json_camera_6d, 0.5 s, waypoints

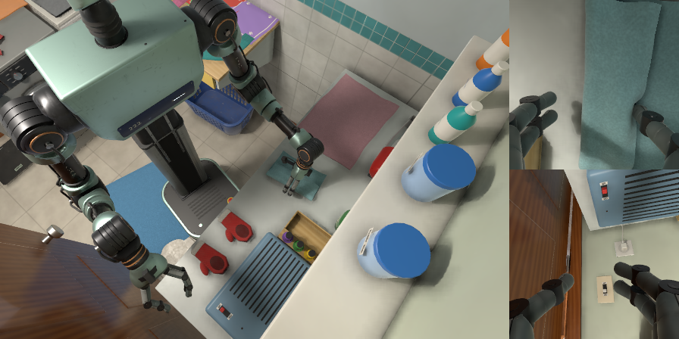R -202 332 752, 50 78 38, 76 -60 24, 45, tips 0 -32 145, 12 31 146, -12 30 146. L 159 56 1203, -14 52 84, 51 -69 51, 86, tips 0 52 146, 12 -51 147, -12 -50 147. Base. Camera 2033, 0 -37 -93
{"right": {"position": [-0.202, 0.332, 0.752], "rotation": [-0.416, -0.175, 0.892, 0.762, -0.602, 0.237], "gripper": 0.045, "thumb": [0.000, -0.032, 0.145], "index": [0.012, 0.031, 0.146], "middle": [-0.012, 0.030, 0.146]}, "left": {"position": [0.159, 0.056, 1.203], "rotation": [-0.850, -0.501, 0.162, 0.506, -0.694, 0.513], "gripper": 0.086, "thumb": [0.000, 0.052, 0.146], "index": [0.012, -0.051, 0.147], "middle": [-0.012, -0.050, 0.147]}, "base": [0.000, 0.000, 0.000]}

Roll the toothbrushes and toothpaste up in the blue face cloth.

{"right": {"position": [-0.202, 0.332, 0.752], "rotation": [-0.416, -0.176, 0.892, 0.762, -0.602, 0.237], "gripper": 0.045, "thumb": [0.000, -0.032, 0.145], "index": [0.012, 0.031, 0.147], "middle": [-0.012, 0.031, 0.146]}, "left": {"position": [0.153, 0.064, 1.200], "rotation": [-0.851, -0.501, 0.162, 0.506, -0.694, 0.513], "gripper": 0.084, "thumb": [0.000, 0.050, 0.146], "index": [0.012, -0.051, 0.147], "middle": [-0.012, -0.051, 0.147]}, "base": [0.000, 0.000, 0.000]}
